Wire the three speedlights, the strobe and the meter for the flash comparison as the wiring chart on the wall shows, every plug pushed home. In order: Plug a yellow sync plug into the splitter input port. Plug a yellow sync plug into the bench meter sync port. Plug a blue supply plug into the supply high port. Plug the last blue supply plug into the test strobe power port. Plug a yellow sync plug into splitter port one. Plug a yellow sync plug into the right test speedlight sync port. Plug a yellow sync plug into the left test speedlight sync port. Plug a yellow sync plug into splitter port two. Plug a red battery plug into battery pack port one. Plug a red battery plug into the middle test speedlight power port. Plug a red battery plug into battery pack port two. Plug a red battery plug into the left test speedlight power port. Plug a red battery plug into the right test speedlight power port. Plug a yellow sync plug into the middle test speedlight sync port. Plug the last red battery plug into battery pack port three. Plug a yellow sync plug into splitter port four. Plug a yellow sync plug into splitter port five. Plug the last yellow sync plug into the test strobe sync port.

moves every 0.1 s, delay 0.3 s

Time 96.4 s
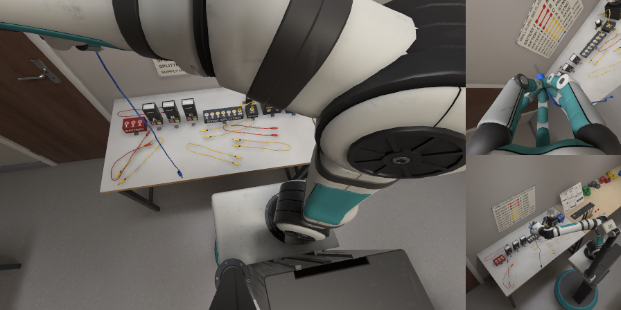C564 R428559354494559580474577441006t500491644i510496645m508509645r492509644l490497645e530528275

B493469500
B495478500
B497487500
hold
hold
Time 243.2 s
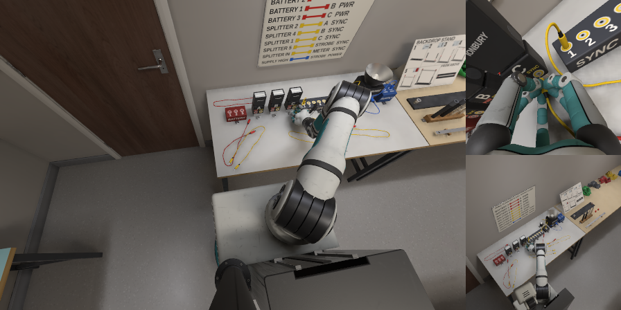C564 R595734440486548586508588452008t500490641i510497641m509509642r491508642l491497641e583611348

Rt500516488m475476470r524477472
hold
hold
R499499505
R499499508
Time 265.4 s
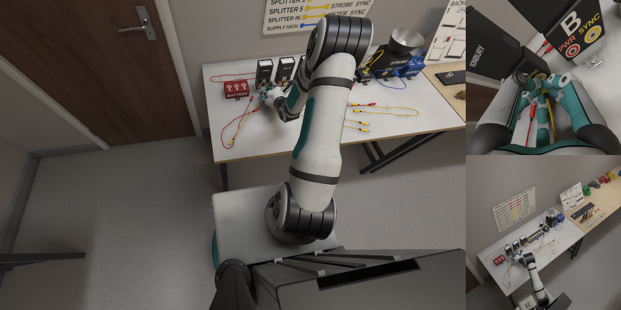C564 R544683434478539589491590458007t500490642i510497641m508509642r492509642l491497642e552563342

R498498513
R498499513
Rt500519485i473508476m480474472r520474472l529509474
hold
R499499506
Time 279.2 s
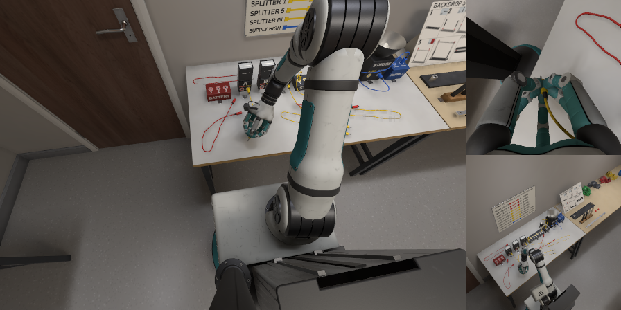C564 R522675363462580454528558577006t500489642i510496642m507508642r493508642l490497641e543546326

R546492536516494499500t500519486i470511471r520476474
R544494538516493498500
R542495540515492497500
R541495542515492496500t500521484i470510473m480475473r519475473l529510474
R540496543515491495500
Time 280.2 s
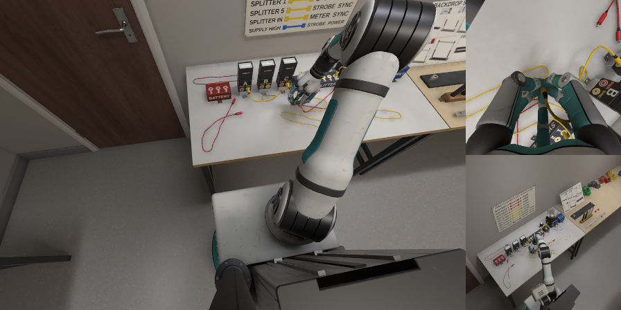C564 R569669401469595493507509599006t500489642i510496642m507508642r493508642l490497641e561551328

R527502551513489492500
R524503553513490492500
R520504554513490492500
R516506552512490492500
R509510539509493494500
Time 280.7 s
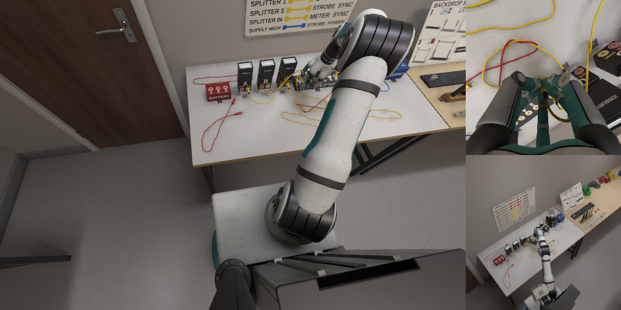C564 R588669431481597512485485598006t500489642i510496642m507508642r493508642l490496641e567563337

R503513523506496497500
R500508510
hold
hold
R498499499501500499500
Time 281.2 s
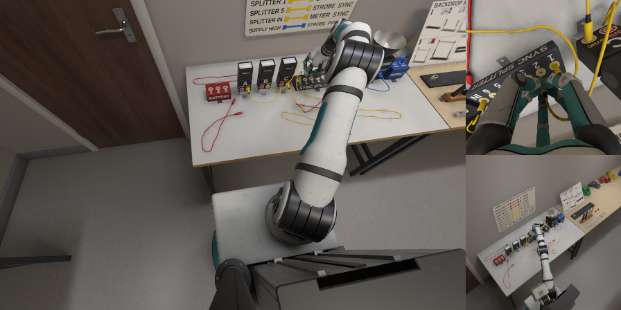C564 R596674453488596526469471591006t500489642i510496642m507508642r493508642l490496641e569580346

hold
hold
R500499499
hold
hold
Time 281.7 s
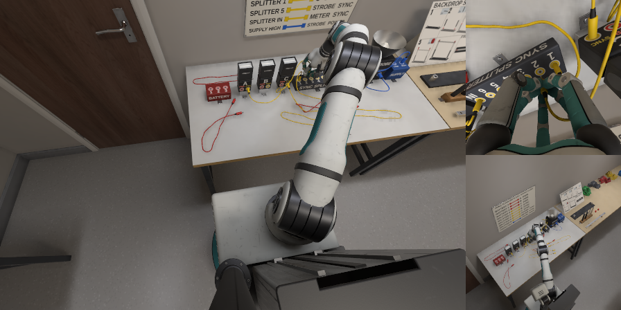C564 R596674455489595528468470590006t500489642i510496642m507508642r493508642l490496641e569580347

R499498498
hold
hold
hold
hold
hold
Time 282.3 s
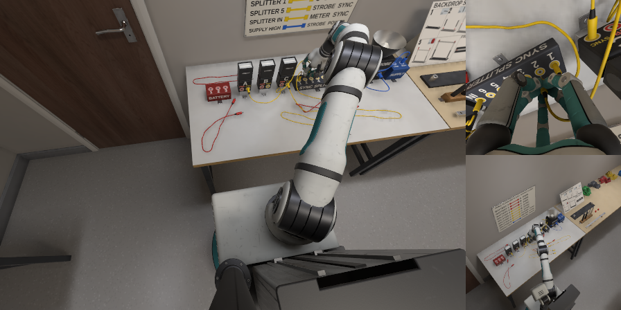C564 R596674454489595528468470590006t500489642i510496642m507508642r493508642l490496641e569579347

hold
R500502500499500500500
R500506500498500500500
R500506500498500500500
R500504499
R500502499
R499504498
R499504499
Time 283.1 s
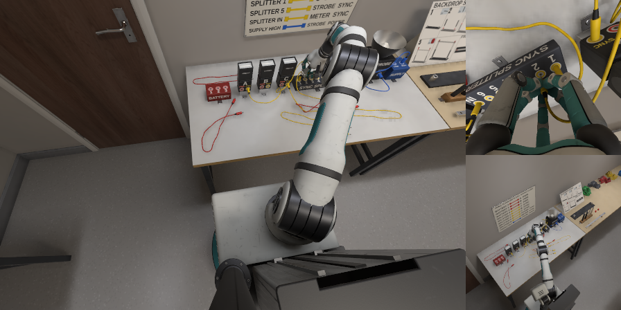C564 R596676454489596526468472591006t500489642i510496642m507508642r493508642l490496641e569582348

R500504499
R500502499
hold
hold
R500504499
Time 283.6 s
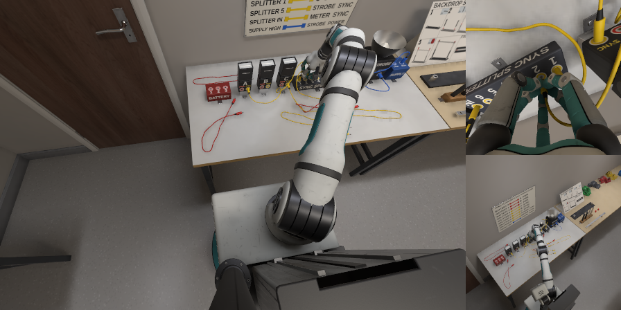C564 R596678455489596526468472591006t500489642i510496642m507508642r493508642l490496641e569583348

R500508499
R500510499
R500510499
R500513499
R500515499
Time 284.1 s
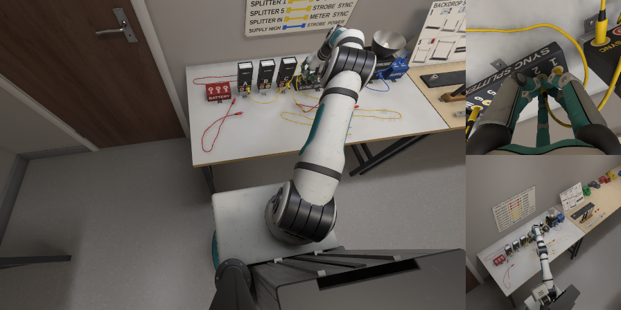C564 R596680455489596526468472591006t500489642i510496642m507508642r493508642l490496641e570584349

R500512499
R500510499
R500506499
R500501499
R500498499
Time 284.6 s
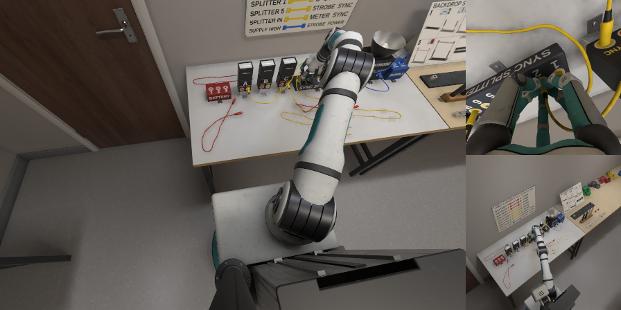C564 R596681456489596526468472590006t500489642i510497642m507508642r493508642l491497641e570585350

R500496499
hold
R500496499
hold
hold
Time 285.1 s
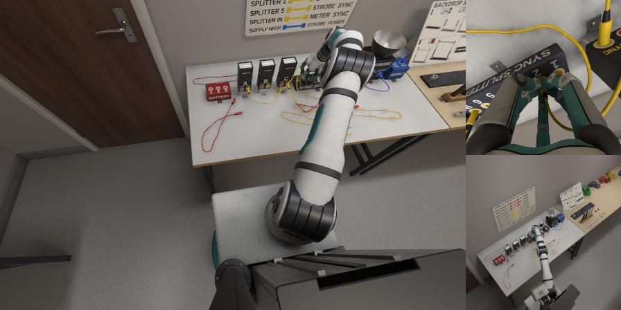C564 R596681454489596525468473591006t500489642i510496642m507508642r493508642l491496641e569585349

R500500499
R500503499
Rt500515491i477508483m485482483r515481483l521508484
R500502499t500502499i494502497m495495497r504495497l505502497
R500501499t500492504i507498504m503506504r496506504l492498504
R500501499t500491504i509498504m504508504r495509504l490497505
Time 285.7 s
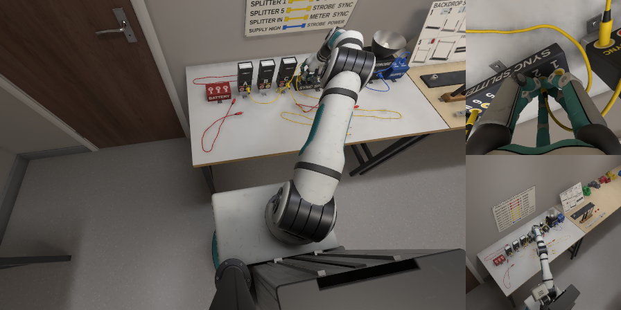C564 R596681455489596526468472591006t500489642i510496642m507508642r493508642l491496641e570585349

R500500499t500491504i509498504m505509504r495509504l490497505
R500496499t500497501i505499502m503506502r497505502l495499502
R499493498t500498501i501499501r499501501
R499490499t500498500i501499500m502503501r499501500l499500500
R499486499t500496500i503499500m503504501r498502500l497499500
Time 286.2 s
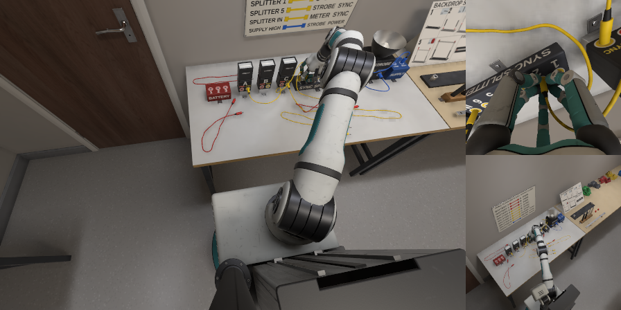C564 R596681455489596526468472591024t500480646i519494647m512516646r488516646l481494647e570585349

R500483499t500499500i501500500m502503501r499501500l499499500
R499482499t500497500i504499500m503506500r498503500l496499500
R499483499t500495500i505498500m505507500r497505500l495498500
R499488500m505508500r497504500
Rm504506500
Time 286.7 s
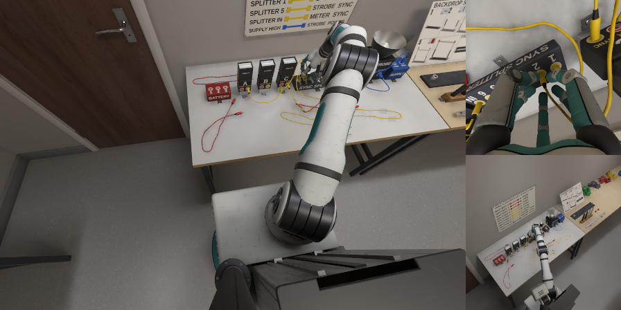C564 R596675454489596526468472591030t500477647i521493647m514519647r487518647l479493647e569582348

hold
hold
R501487495m500502500
R501473490m499501500
R498461479499499500500m499500500
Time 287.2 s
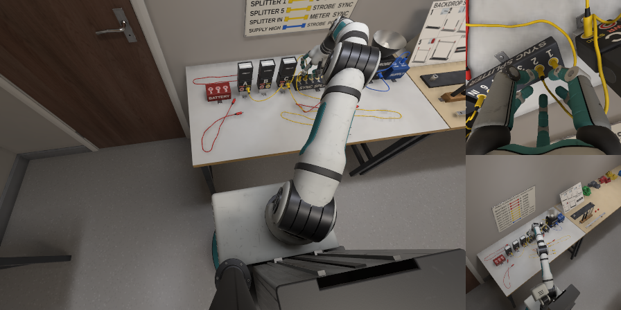C564 R596672455489596526468472591042t500472647i526491647m519525647r484522647l474491647e569580347

R493459468498496499500t500502500i498501500r501498500l502501500
R483463460497492497500t500505500i496502500m498496500r503497500l504501500
R472472456496488496500m498496500
R460484458496484495500m497496500r502498500
R454493462496481494500m497496500l501501500
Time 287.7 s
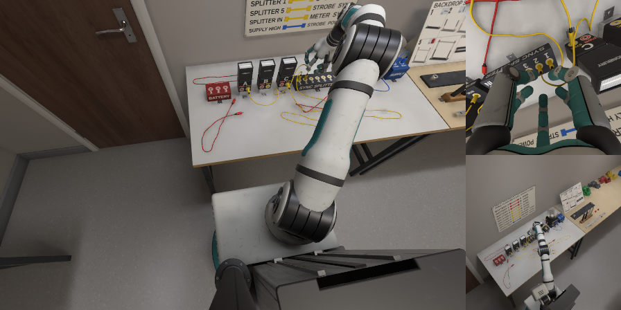C564 R595656445490596524465474590041t500473647i525492647m518526647r484522647l474492647e567567340

R449502467496479494500
R447508470496477495500
R445513475496475495500
R445516478496475495500
R446519481496475495500
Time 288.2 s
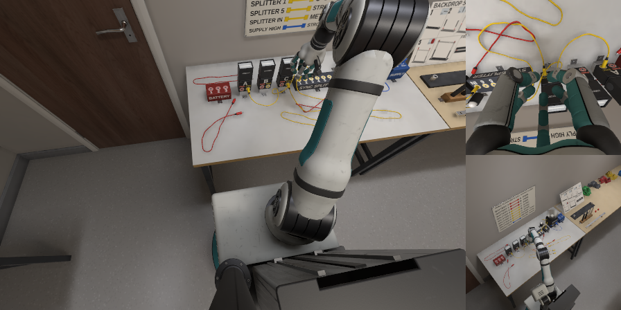C564 R572651425493599516435484574032t500477647i522493647m514520647r486519647l477493647e555547326

R447521483496474495500
R447524485497474496500
R447526486497474496500
R448527486497474496500
R449528487498474496500
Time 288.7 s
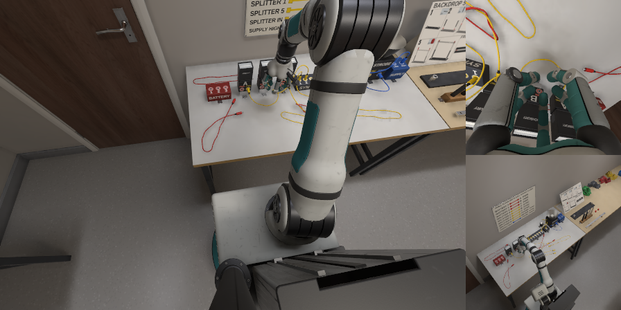C564 R546660415498600507409495541031t500477647i522493647m514520647r486519647l477493647e543544324

R450531487498474497500
R453531488498474497500
R463526490498479497500
R475519492499485498500
R488510494500492500500
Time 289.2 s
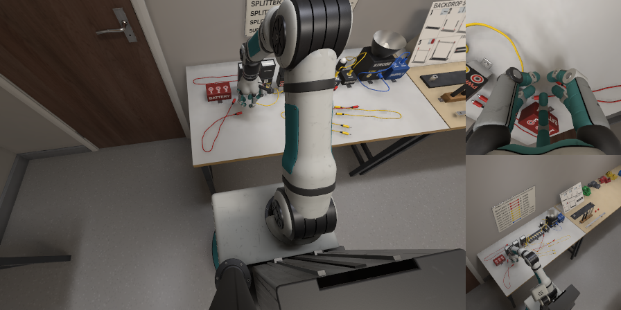C564 R516677407504600502401504489031t500477647i522493647m514520647r486519647l477493647e531548328

R497503497
hold
hold
hold
hold
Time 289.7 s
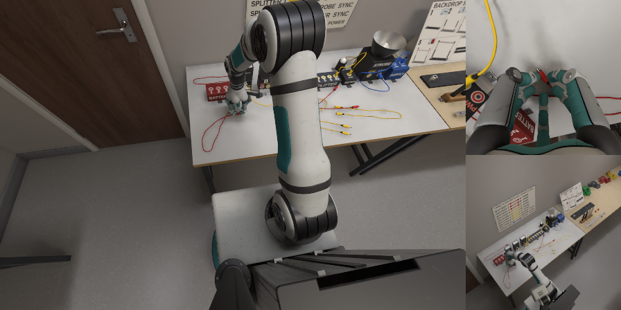C564 R506685404506600502405506470031t500477647i522493647m514520647r486519647l477493647e524553331

R502499500
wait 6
R502506499500501500500
R504513499
R503514499
R502509500
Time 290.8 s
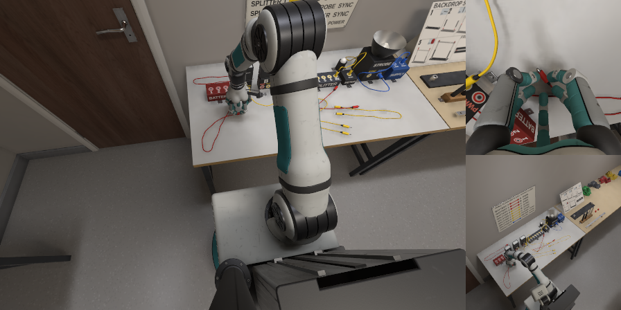C564 R507685405506600502405506470031t500477647i522493647m514520647r486519647l477493647e524553331

R502507500
R502505500t500502500i498500500m499498500r501498500l502500500
R503502500
R503500500t500502499i497501499m499498499r502497499l503501499
R504500499t500502499i496501499m498497499l503501499
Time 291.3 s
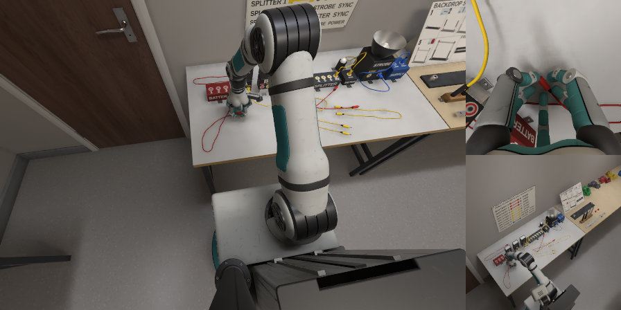C564 R507691405506600502404506471031t500477647i522493647m514520647r486519647l477493647e523556334

R503499499500500499500r502498499
R501498499502500492500
R498497499504500484500
R496497498506500480500t500501500
R496497498507500478500
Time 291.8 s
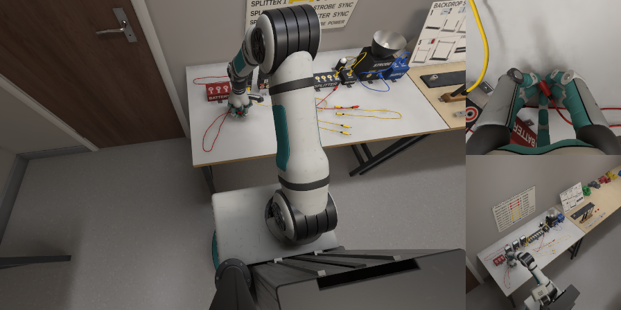C564 R509692405507600502404507471025t500480646i518494646m512517646r488516646l481494646e524556335

R496497498508500477500
R496498499508500476500
R496499498507500476500r501499500l501500500
R496498499507500479500
R498498499505500487500
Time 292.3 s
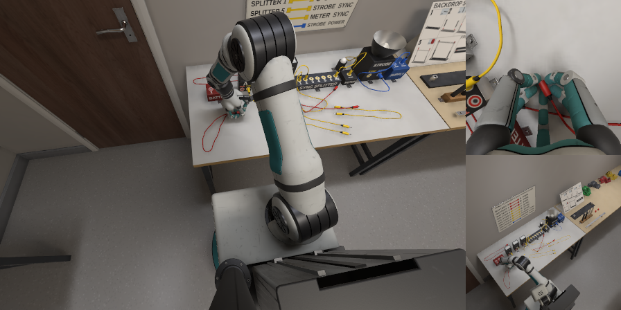C564 R508690405541591512413542474024t500480646i517494646m512516646r489516646l481494646e512559333

Rt500501500
R502499499500500499500i499500500
hold
Rt500502500i497501499m498497499r502497499l503501499
Rt500510495i486505492m490487492r509487492l515505492
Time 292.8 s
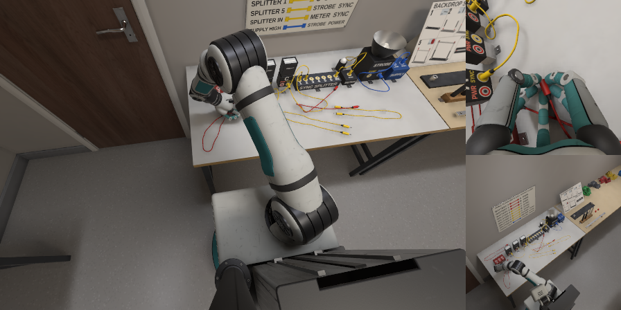C564 R507689405565574519429568479022t500481646i517494646m512516646r489515646l482494646e503567334

Rt500517490i478508485m485480485r514480485l523508485
Ri480507486m487483486r513483486
Rt500513492i480507486m488484487r513484486l519507487
R501493499t500513492i480507485m487484486r513484486l520507486
R501486499t500514491i479508484m487483485r514483484l521507485
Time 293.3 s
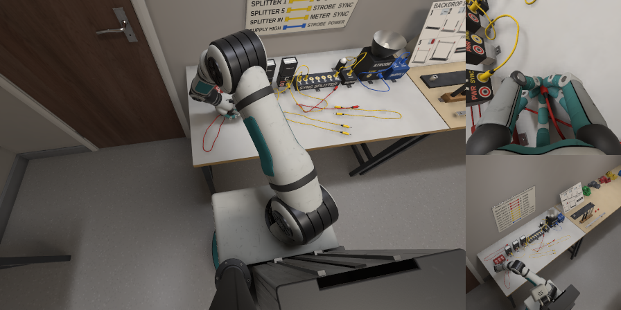C564 R507689404565573519429568479009t500487644i511496643m508510643r492510643l489496643e502567334

R501482499t500515491i478508484m486482485r515482484l521507484
R501482499t500515490i477508482m485482484r515481483l522507483
R501487500t500516490i476508481m485481483r516481482l523508482
Rt500516489i475509480m484480482r516480481l524508481
Rt500517488i474509479m484479481r517479480l525508480
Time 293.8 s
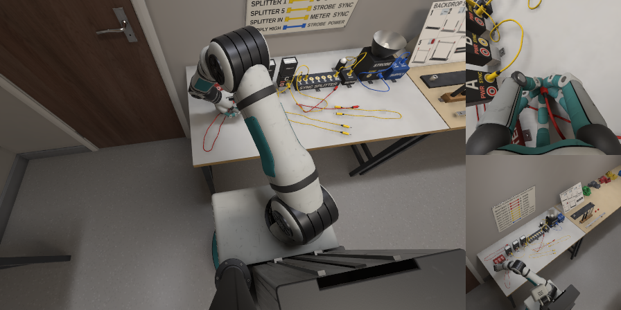C564 R507685404565574519429568479008t500488643i511496643m508509643r492509643l489496643e503564333

Ri474509478m483479479r517479479l526508479
Rt500518487i473509477m483478478r518478478l526509478
R496492503499503505500t500519486i472510476r518478477l527509477
R490483509499506510500i471510475m482477477r519477476l528509476
R482477518498509518500t500520485i471510474m481477476r519476475l529509475
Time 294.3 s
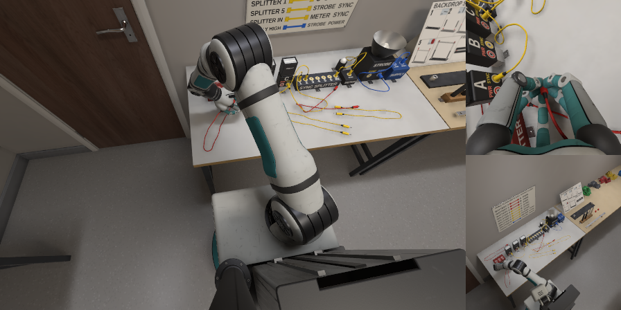C564 R507682405565574519429568479008t500488643i510496643m508509643r492509643l489496643e504563332

R475476524497511524500i470510473m481476475r520476474l529509474
R471477529496511528500t500522483i469510472m480474473r520474472l530510473
R469480531496510530500t500523483i469511471m480474472r520474471l531510472
R468485531496508531500
R467489531497506531500
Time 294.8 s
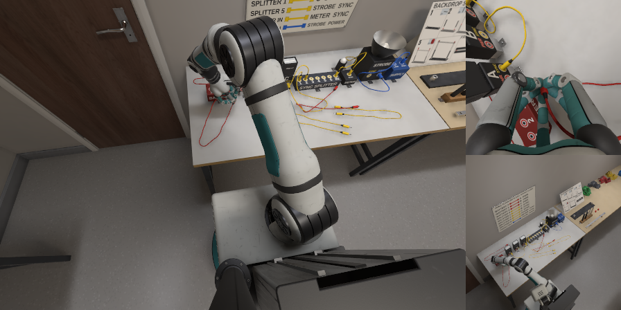C564 R497673413543590508411544489007t500489643i510496643m508509643r492509643l490496642e509560332

R467495531497505531500
R468501531498504532500
R477509524498503525500
R488516514499502516500
R494513505500501508500
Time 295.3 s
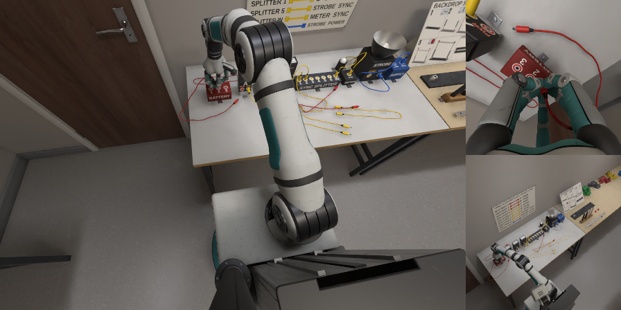C564 R478668429491600499400491499007t500489643i510496643m508509643r492509643l490497642e515566340

R499505500
hold
hold
hold
hold
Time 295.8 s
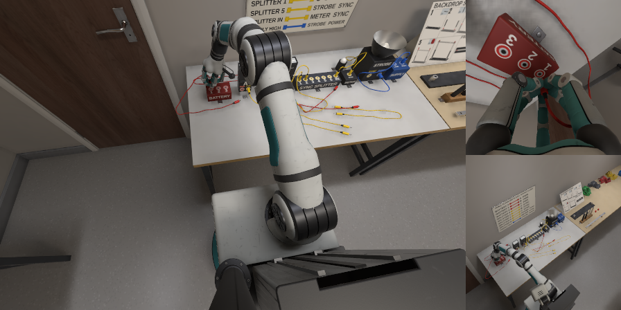C564 R472673434471596498404471502007t500489643i510496643m508509643r492509643l490497642e518574345

hold
R502503500
R502506500500499499500
R502505500
R501503499
R502503499
R501504499
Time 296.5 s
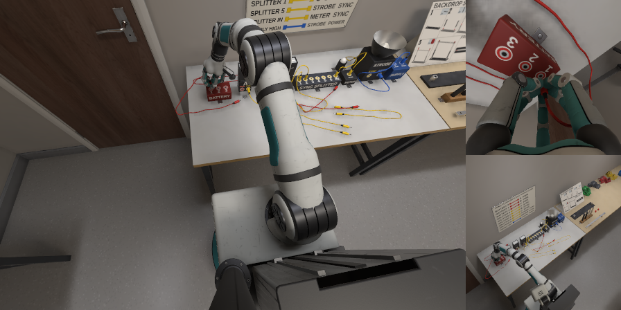C564 R472675434471596498404471502007t500489643i510496643m508509643r492509643l490497642e518574346

R501504499
R501504499
R501504499
hold
hold
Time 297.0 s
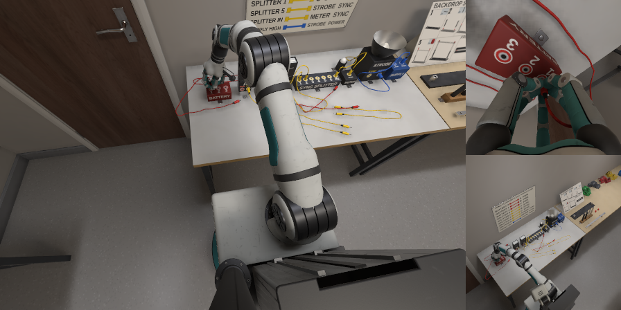C564 R472677435472596498404472501007t500489643i510496643m508509643r492509643l490497642e518575347

hold
R501505499
R501508499
R501510499
R501511499
R501513499
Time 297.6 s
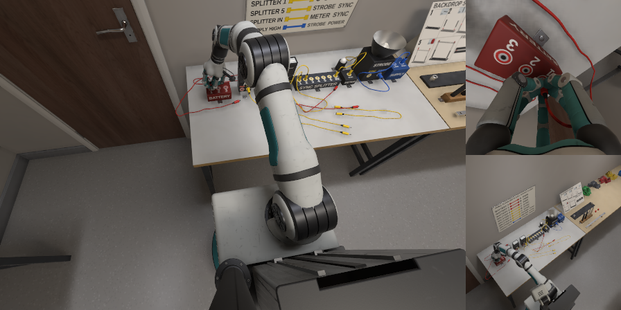C564 R472677435472596498404472501007t500489643i510496643m508509643r492509643l490497642e518576347

R501512499
hold
R501511499
R501507499
R501502499
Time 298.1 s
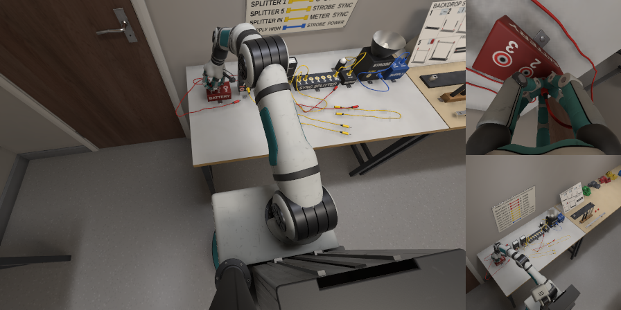C564 R472679436471596498404471501007t500489643i510497642m508509643r493509643l490497642e517577348

R501499499
R501497499
hold
hold
R502500499
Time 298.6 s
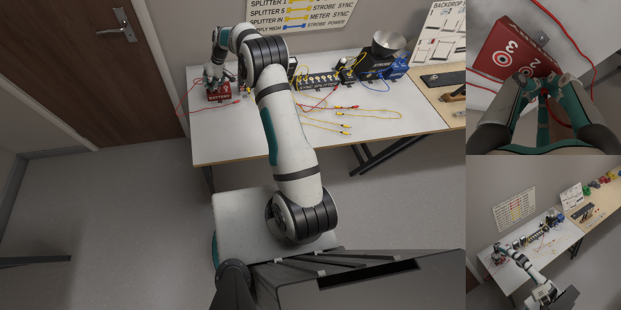C564 R472679435472596497404472501007t500489643i510497642m508509643r493509643l490497642e518577347

R502503499t500522483i469510472
Rt500516489i476508481m484480481r516480481l523507482
Rt500502498i493502496m495494496r505494496l506502496
R501501499t500492503i507498503m503506503r497506503l493498503
R501501499t500491504i509497504m504507504r496507504l491497504
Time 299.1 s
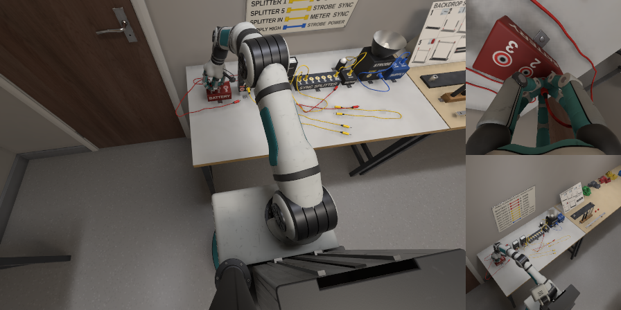C564 R472679435472596498404472501007t500489643i510497642m508509643r493509643l490497642e518576347

R501500499t500491504i509497504m504508504r495508504l491497505
R501496499t500495502i505498502m502504502r497504502l495498502
R501493499t500495502i501500500r499501500l499499500
R501490499t500495502i501500500m501501500r500501500l499500500
R501486499t500496500i503499500m502503500r498503500l497499500
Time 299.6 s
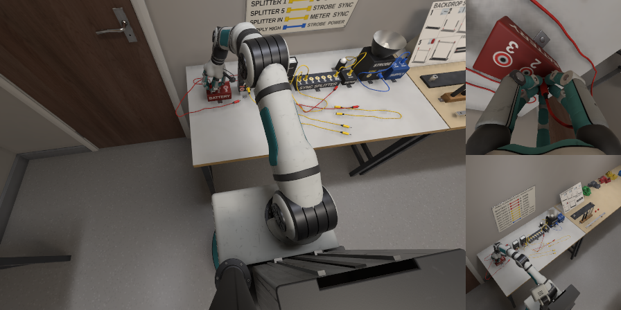C564 R472679435472596498404472501021t500483645i518494646m511515646r489515646l482494646e518576347

R501485499t500499500i501500500m501501500r499501500l498500500
R501483499t500497499i504499500m502503500r498503500l496499500
R501484500t500496500i505498500m503504500r497504500l495498500
R501489500
R501496499l497499500
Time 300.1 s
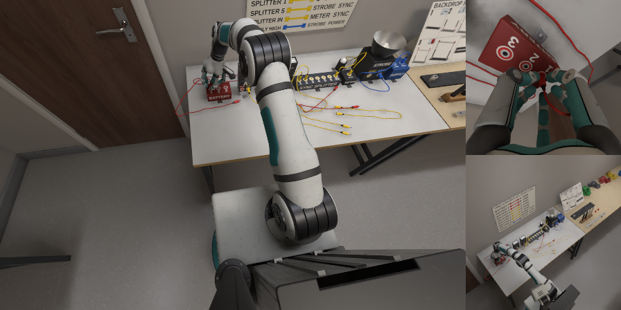C564 R472674434472596498404472501030t500476647i521493647m513518647r487518647l479493647e518574346

hold
Ri501500500
R502497499
R505487499
R509476498500502500500
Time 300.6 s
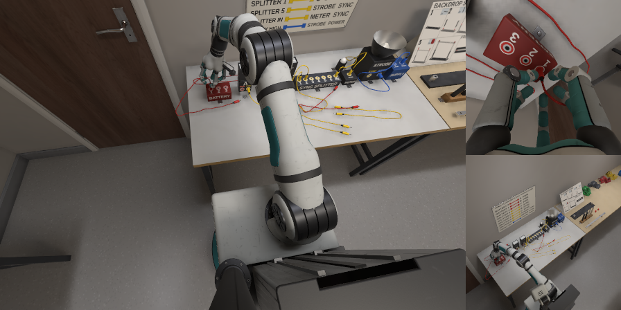C564 R472669435472596498404472501039t500473647i526491647m516522647r484522647l474491647e518572345

R513473496501509498500
R517479492501517497500t500503500i498501500m499498500r501498500l502501500
R518493489500525496500t500506500i495502500m497495500r503495500l505502500
R519507486500530496500t500506500
R518516485501531497500t500506500i495502500m496495500r504495500l505501500
